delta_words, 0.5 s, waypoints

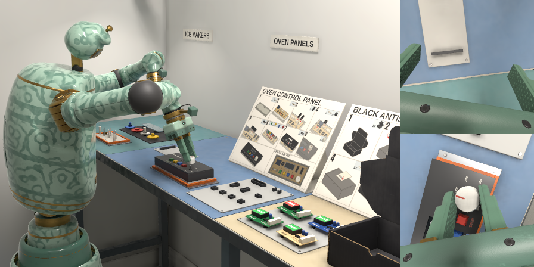R -34 468 1659, 35 92 -18, -47 0 -88, 29. L -165 402 2070, 10 91 -41, -97 0 -23, 110. Base. Camera 556, 0 23 97, 100 0 0

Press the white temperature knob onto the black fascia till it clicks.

R right 1 down 13 near 1 ccw 1 close 9 L right 0 B500500500
